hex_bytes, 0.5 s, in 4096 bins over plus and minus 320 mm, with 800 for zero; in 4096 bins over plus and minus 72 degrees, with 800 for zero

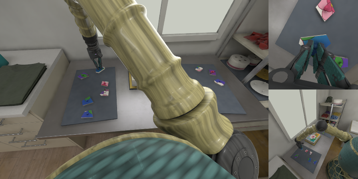R -270 545 692, 0 100 1, -89 0 -46, 11. Base. Head -32 50. Camera 1430, 0 77 64, 100 0 0

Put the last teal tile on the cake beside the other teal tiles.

92B53072780C803B1BEAB800800800800800
